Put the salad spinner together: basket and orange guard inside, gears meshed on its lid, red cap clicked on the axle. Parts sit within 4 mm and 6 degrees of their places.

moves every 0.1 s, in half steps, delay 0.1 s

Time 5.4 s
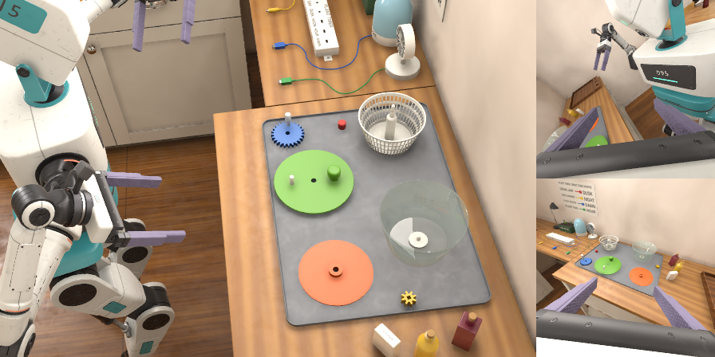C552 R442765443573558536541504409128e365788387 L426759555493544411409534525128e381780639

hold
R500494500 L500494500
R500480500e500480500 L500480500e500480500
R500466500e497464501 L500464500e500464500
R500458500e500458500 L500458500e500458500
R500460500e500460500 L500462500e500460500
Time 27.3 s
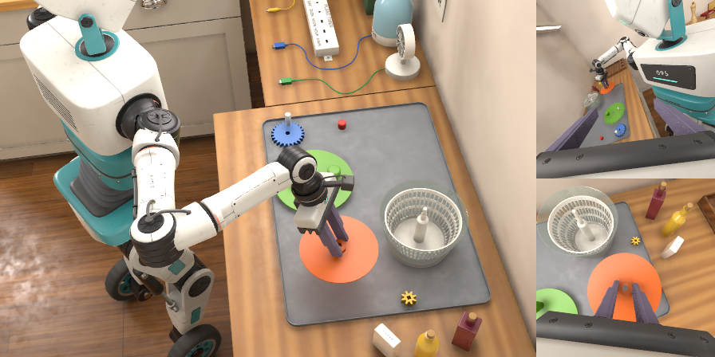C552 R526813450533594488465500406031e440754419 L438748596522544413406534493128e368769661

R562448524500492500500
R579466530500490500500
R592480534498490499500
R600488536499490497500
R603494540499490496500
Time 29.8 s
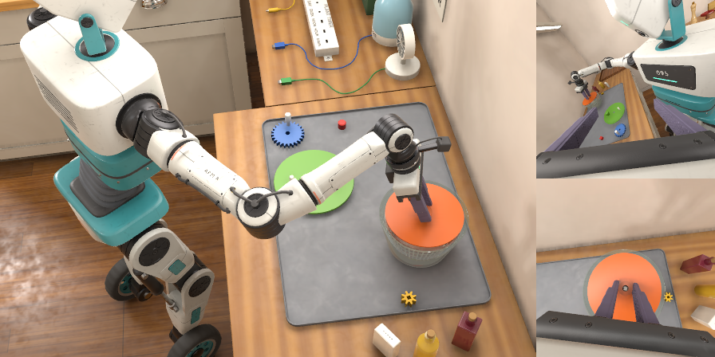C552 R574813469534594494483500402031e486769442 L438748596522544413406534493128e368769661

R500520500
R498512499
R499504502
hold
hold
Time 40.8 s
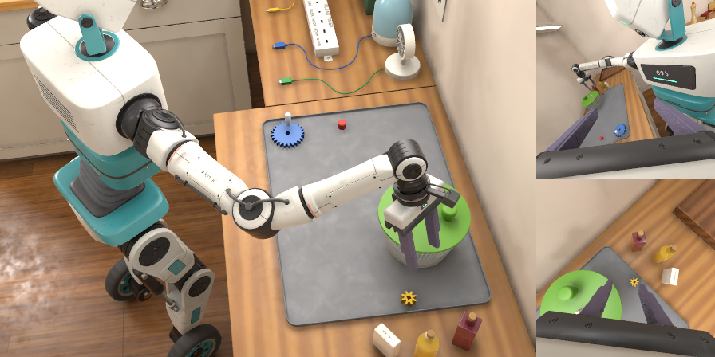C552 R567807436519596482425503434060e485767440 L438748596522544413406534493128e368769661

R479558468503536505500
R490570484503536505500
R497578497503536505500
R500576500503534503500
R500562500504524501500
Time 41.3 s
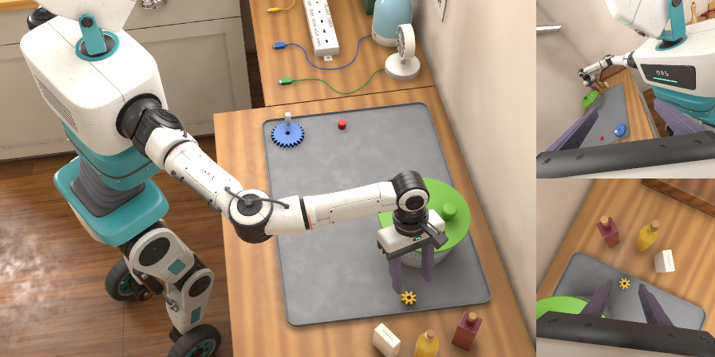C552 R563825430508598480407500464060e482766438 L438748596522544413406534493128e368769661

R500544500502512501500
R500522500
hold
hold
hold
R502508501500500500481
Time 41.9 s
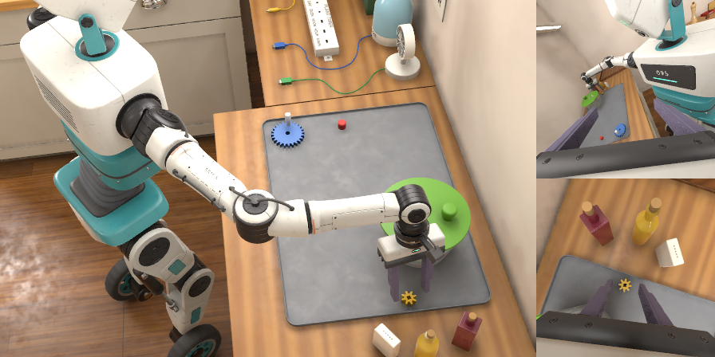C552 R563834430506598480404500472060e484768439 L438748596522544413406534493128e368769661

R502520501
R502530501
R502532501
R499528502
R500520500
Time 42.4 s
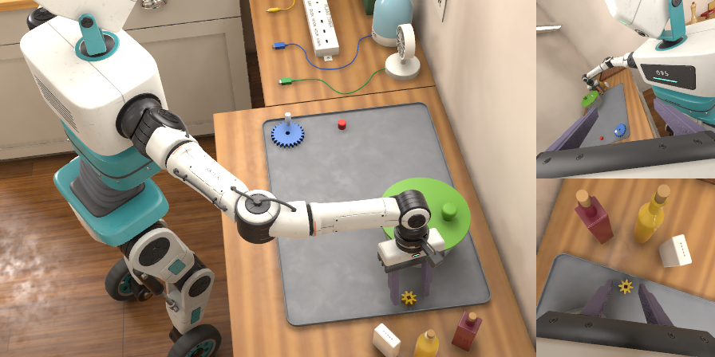C552 R563839431506598480404500472060e484769440 L438748596522544413406534493128e368769661

hold
hold
hold
R500500500500500500460
hold
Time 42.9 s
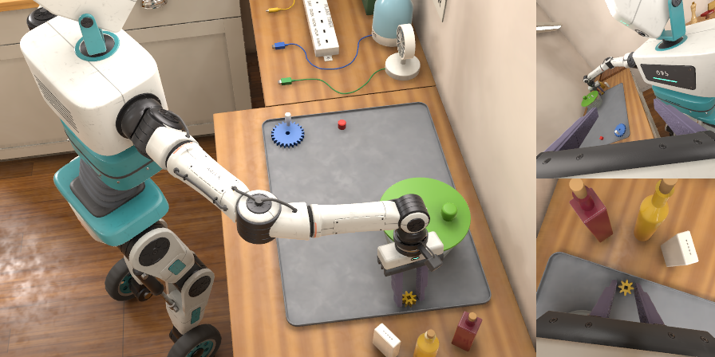C552 R563842431506598480404500472041e484769440 L438748596522544413406534493128e368769661

hold
hold
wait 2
R500484500
R500466500500496500500
R499444502500484500500
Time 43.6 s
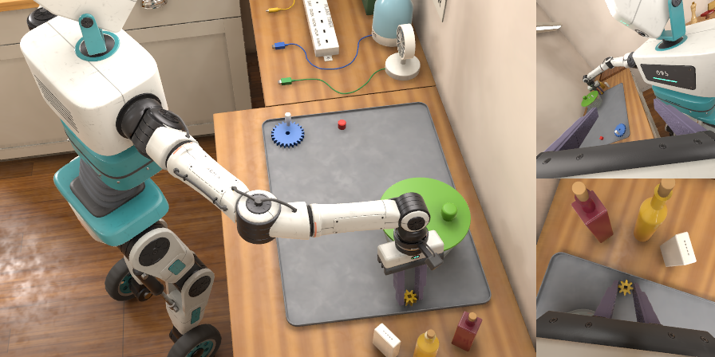C552 R563840431506598480404500472033e484769440 L438748596522544413406534493128e368769661

R501430504500472500500
R501422509500468500500
R504420514499466502500
R506422519499466502500
R508426528500466500500
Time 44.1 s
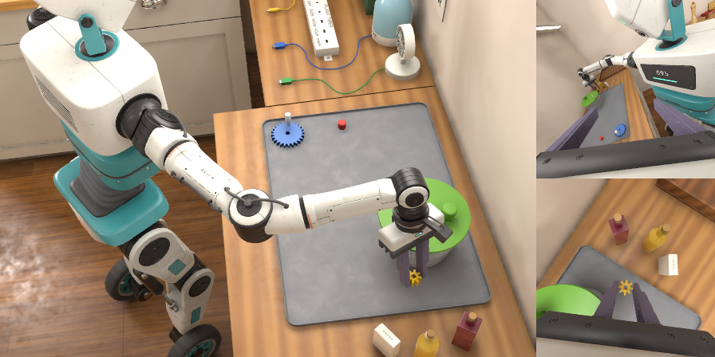C552 R564819433511598483416500447033e482766438 L438748596522544413406534493128e368769661

R510432539500466500500
R513442550500466500500
R516460562500466500500e529514528
R519474571498466499500e528510530
R522486576500466500500e529510535
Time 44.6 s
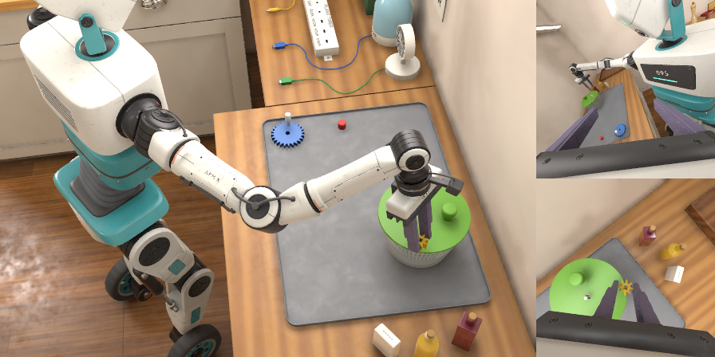C552 R567804446517598487437501422033e488769444 L438748596522545413406534493128e368769661

R523496579500464500500e525510533
R521506578500466500500
R519510571500470500500
R513514550502482501500
R508518528502492501500
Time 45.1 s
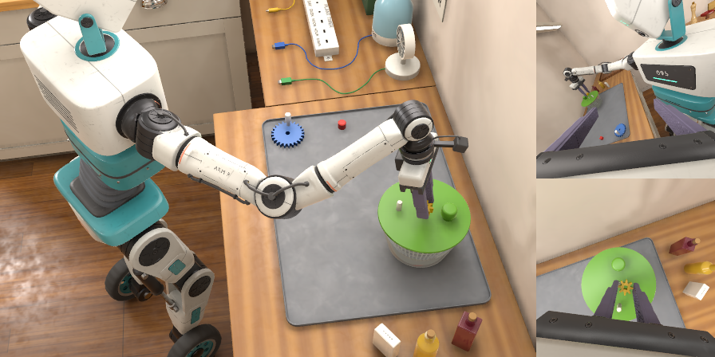C552 R573804467519598492464500407033e495772453 L438748596522544413406534493128e368769661

R503514511
hold
hold
R500500500
R500504500500502500500
R502506501
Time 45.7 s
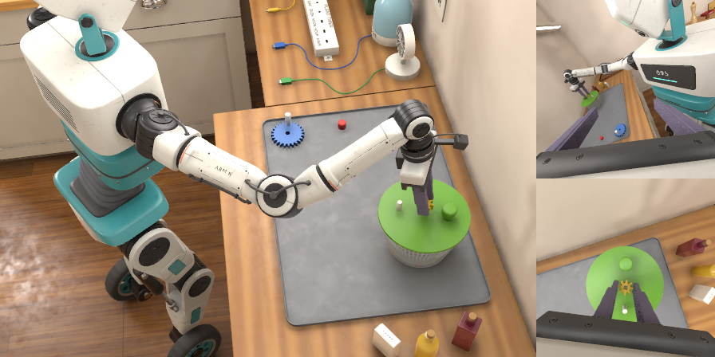C552 R573806469519598494466501406033e495773454 L438748596522544413406534493128e368769661

R501508498
R500508500
R500508500
R500508500
R500510500
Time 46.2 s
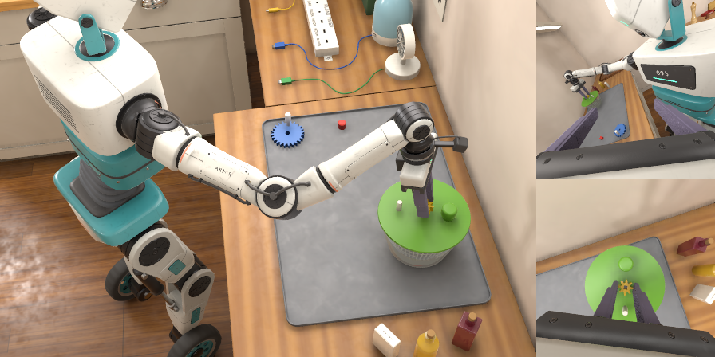C552 R573808469519598493465501406033e495773454 L438748596522544413406534493128e368769661

R500510500
R500510500
R500508500
R500508500
R500510500
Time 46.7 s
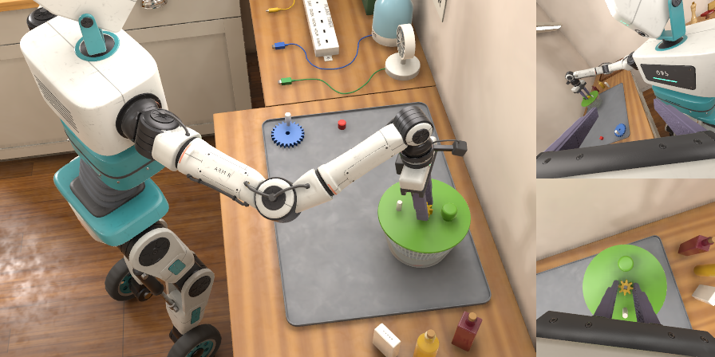C552 R573811469519598493465501406033e494774453 L438748596522544413406534493128e368769661

hold
hold
R500500500500500500517
hold
hold
hold
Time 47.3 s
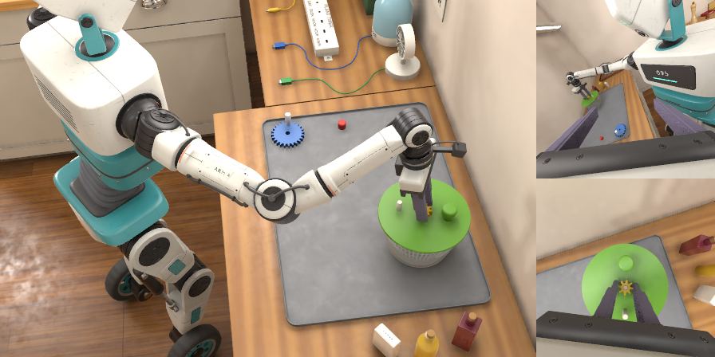C552 R573812469519598493465501406038e494774452 L438748596522544413406534493128e368769661

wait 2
R500498500
R499482502
R494466506500496500500
R483454520501488498500
R469452536501480498500
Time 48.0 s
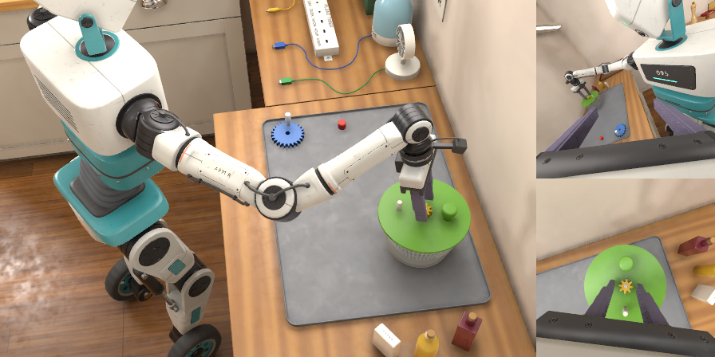C552 R573808470520598494466501406050e494773453 L438748596522544413406534493128e368769661

R452468556501472496500
R439488571501468496500
R430508578501466498500
R427520584501464498500
R426526585503464499500
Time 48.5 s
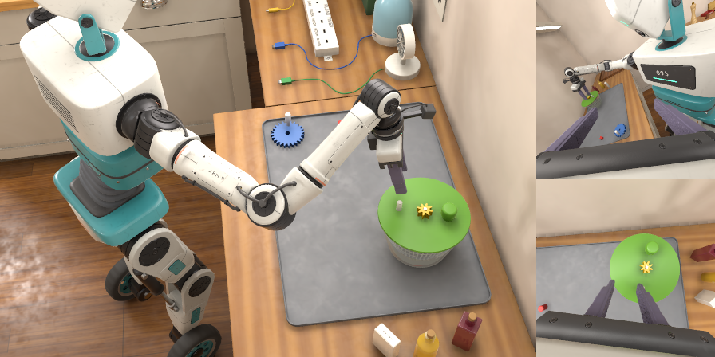C552 R559802486524597499492501400050e490771446 L438748596522544413406534493128e368769661

R426526585503464499540
R427526584503464499540
R426526585504464499540
R426526585504464499540
R426526585503464497540
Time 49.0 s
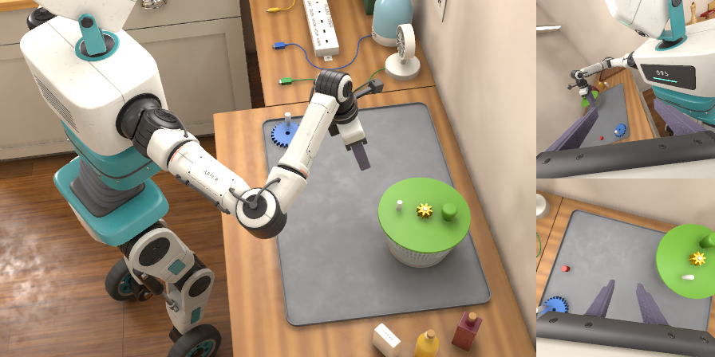C552 R539808508526596508526502403051e486769441 L438748596522544413406534493128e368769661

R426526585503464497540
R428526586503464499527
R428526586503464499500
R429524584503464499500e531536548
R427524584501464496500e532536557
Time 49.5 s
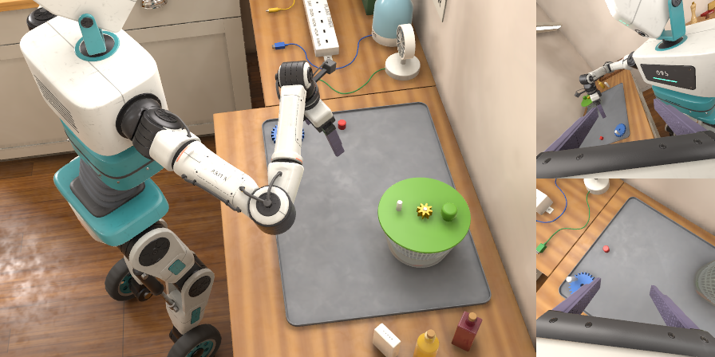C552 R519816532525595519557502418118e491776449 L438748596522545413406534493128e368769661

R427524584501464496500
R432528581503466499500
R439532571503470499500
R457530549501480498500
R474526527501490498500
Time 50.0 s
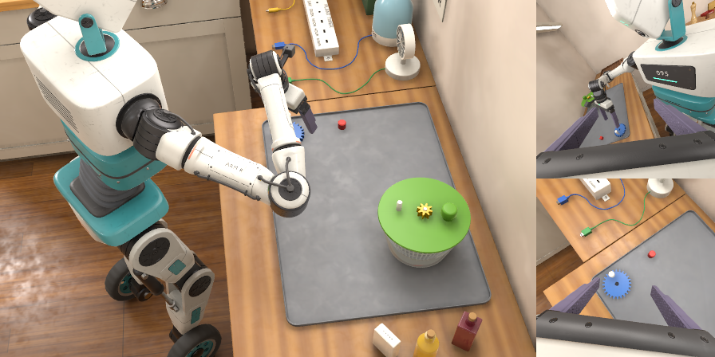C552 R500823554520594527580500440117e499787467 L438748596522545413406534493128e368769661

R490516511
R497506503
hold
hold
R503516497502500501488
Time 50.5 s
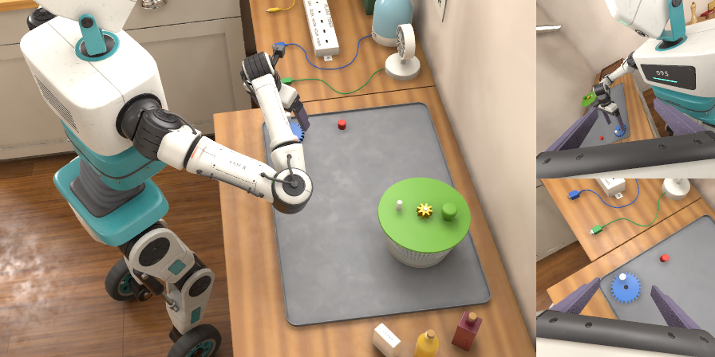C552 R496827557520594528583499444117e500790470 L438748596522544413406534493128e368769661

R504536495
R504552495
R502560494
R501550496
R501532498
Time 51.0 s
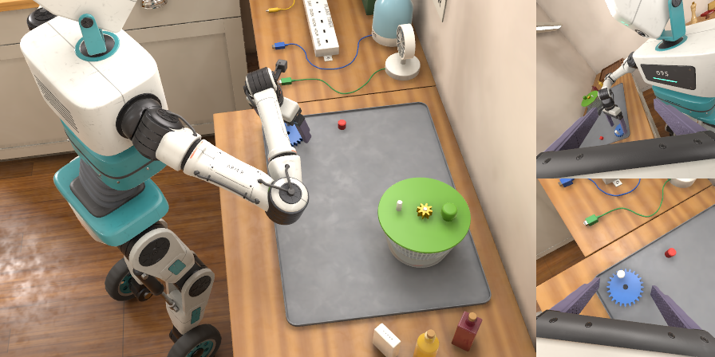C552 R497839556519594528583500444117e497792465 L438748596522544413406534493128e368769661

R501516498
hold
R500500500
R500500500500500500460
R500500500500500500460
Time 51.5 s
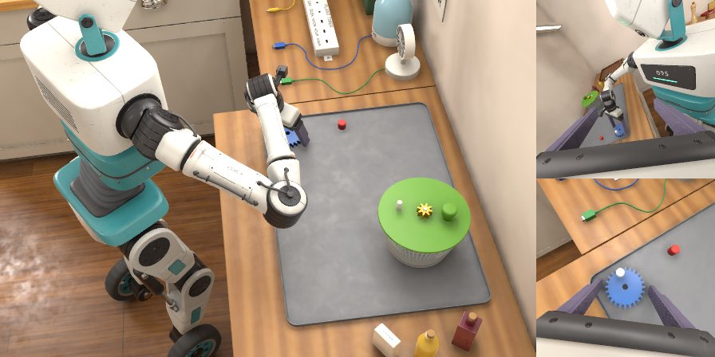C552 R497842556520594529583500444096e496793464 L438748596522544413406534493128e368769661

R500500500498500499460
R500500500499500502490
R499500502499500502490
R500500500500500500490
hold
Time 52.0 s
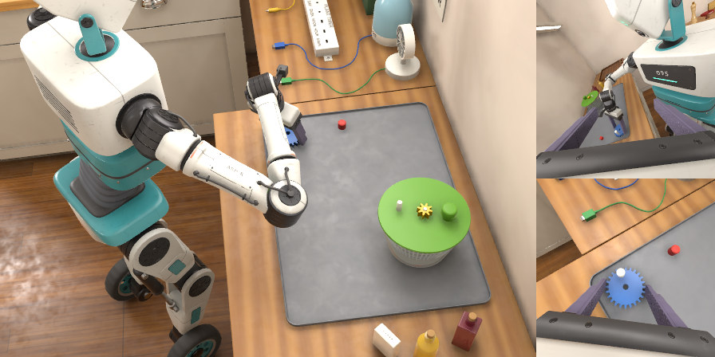C552 R497842556519594528583500444088e496794464 L438748596522544413406534493128e368769661

hold
hold
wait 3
R504484495500502500500
R511468485500506500500
R529454463500516500500
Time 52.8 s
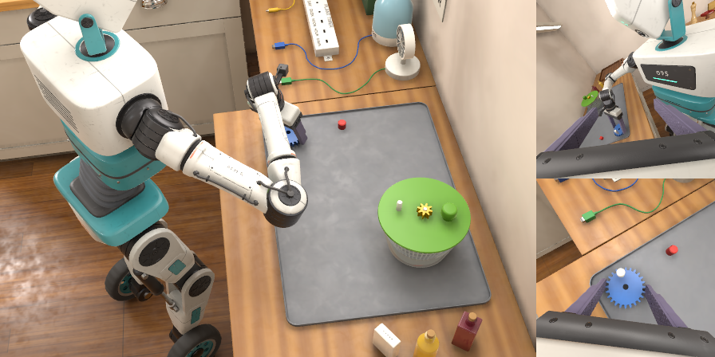C552 R498839555520594528582500443088e496793464 L438748596522544413406534493128e368769661

R544446443500524500500
R552444431500530500500
R556446424498534499500
R559450420498534499500
R562450419500534500500
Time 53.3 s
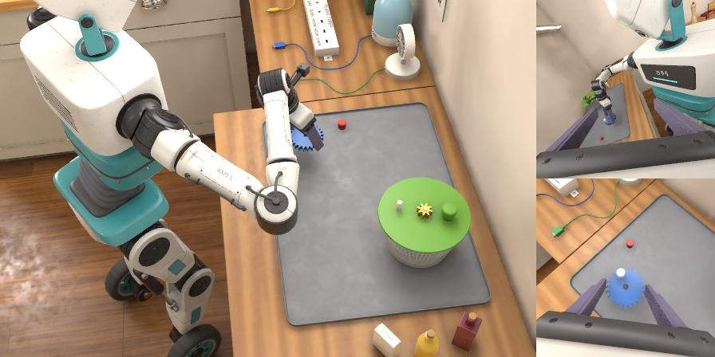C552 R511825538526594522564500423088e493780451 L438748596522544413406534493128e368769661

R560450419500534500500
R559450420498534499500
R561452421498534499500
R562454419500534500500
R561456417500534500500
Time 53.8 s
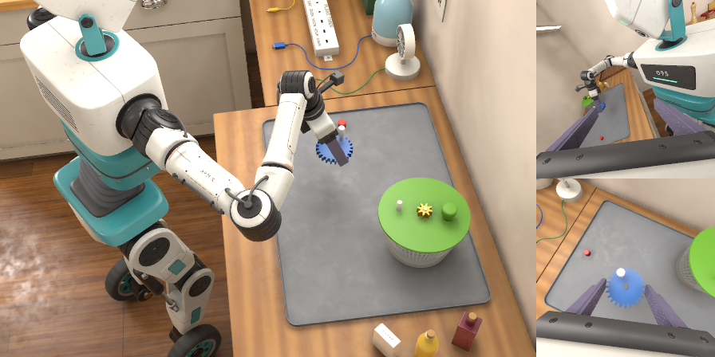C552 R528811516532594513536500407088e483766439 L438748596522544413406534493128e368769661

R561458417498534499500
R563462415498534499500
R563468415499534497500
R564476412499534497500
R566486412498532499500
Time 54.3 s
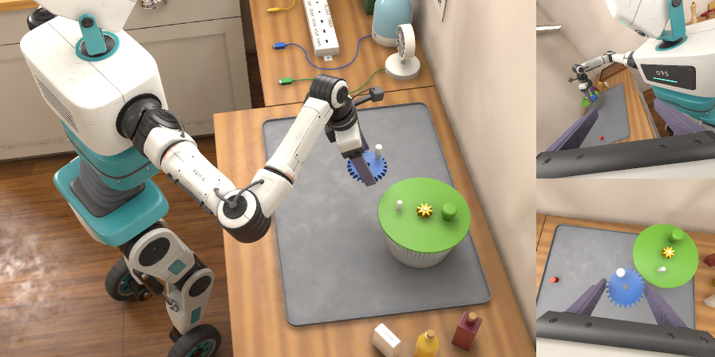C552 R545801492534594502505501400088e478761435 L438748596522544413406534493128e368769661

R563498417498530499500
R556508426499528497500
R540516448499518497500
R522520471498508499500
R510512489
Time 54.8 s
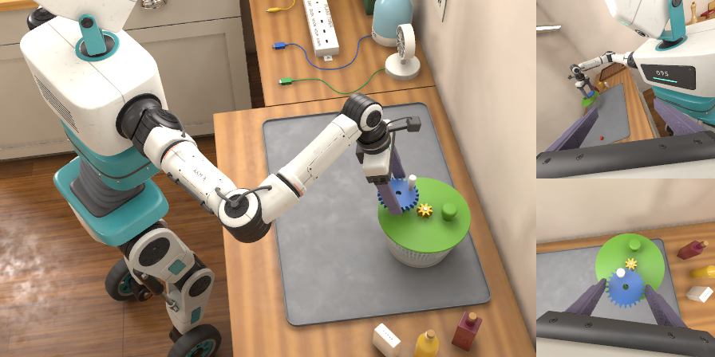C552 R559802473533594494482500402088e479761435 L438748596522544413406534493128e368769661

hold
hold
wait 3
R500504500
R497506501
R497508501
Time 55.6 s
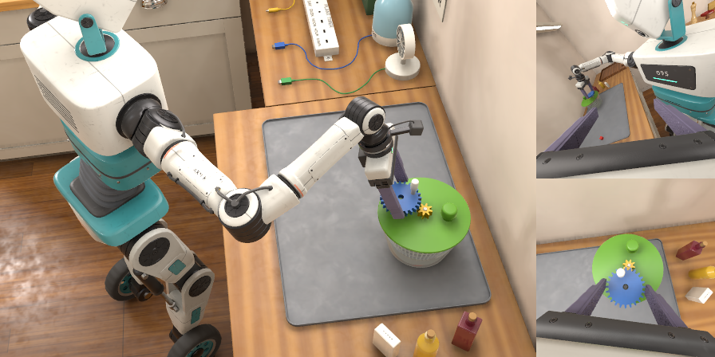C552 R560803472533594493481500402088e478761435 L438748596522544413406534493128e368769661

R500510500
R500512500
R500510500
R500508500
R500510500
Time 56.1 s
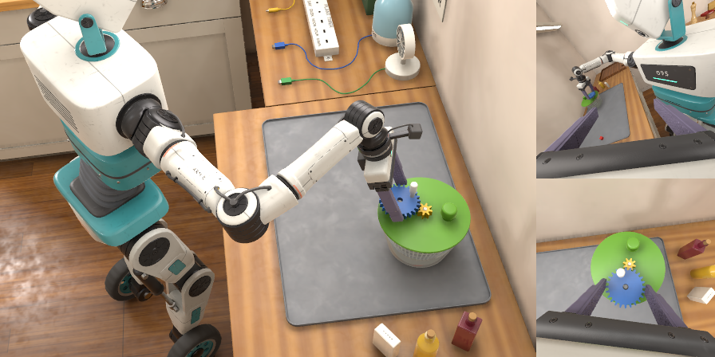C552 R560806473534594493481500402088e478760434 L438748596522544413406534493128e368769661

R500510500
R500510500
R500510500
R500510500
R500510500
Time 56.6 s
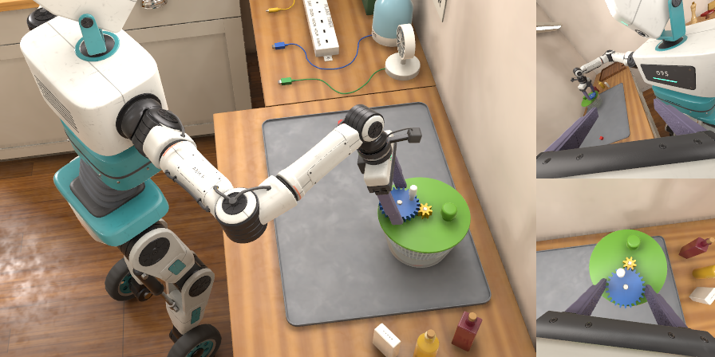C552 R560809473533594493481500402088e477759434 L438748596522544413406534493128e368769661

R500510500
R500510500
R500508500
R500504500
hold
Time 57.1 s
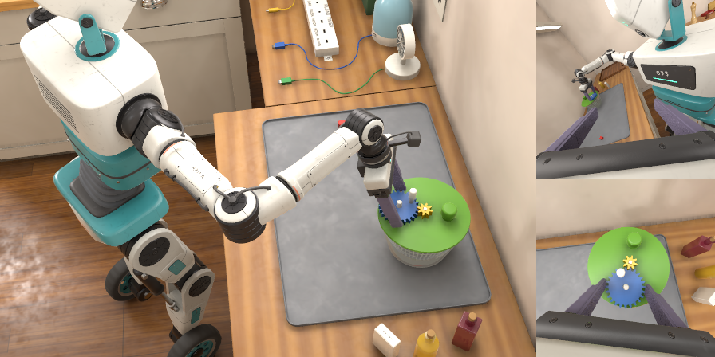C552 R560812473534594493481500402088e476759434 L438748596522544413406534493128e368769661

hold
R500502500500500500519
hold
hold
hold
hold
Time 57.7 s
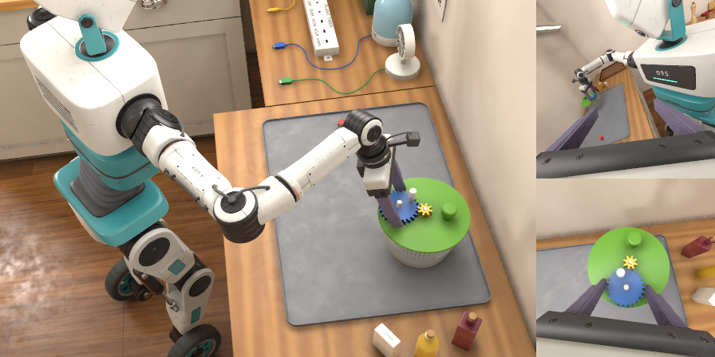C552 R560812473534594493481500402094e476758434 L438748596522544413406534493128e368769661

hold
R499490502
R499476504500498500500
R495464515500494500500
R491458533500490500500
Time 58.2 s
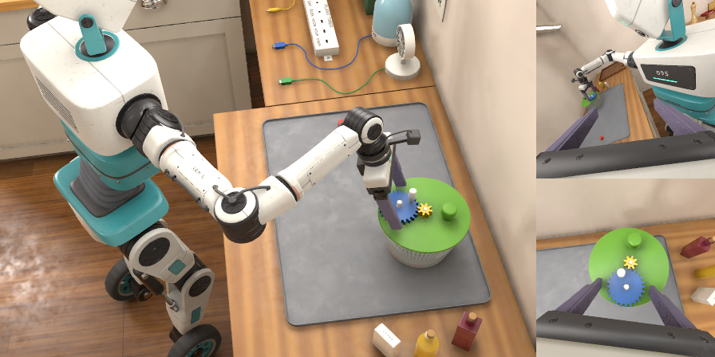C552 R559810473534594494482500402107e477759434 L438748596522544413406534493128e368769661

R483466558500484500500
R478480581500480500500
R474496593500478500500
R472510598500478500500e538542533
R472520598500478500460e536536537
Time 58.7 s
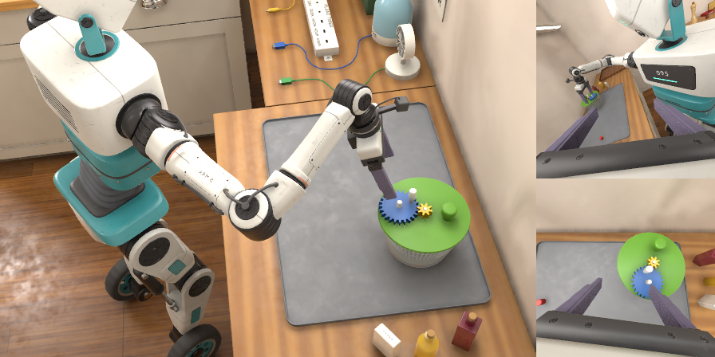C552 R554802490535594499497500400107e484767440 L438748596522545413406534493128e368769661

R472526598500478500460
R473532596502476501460
R473536596501476503460
R474536594499478502478
R474538594500476500500
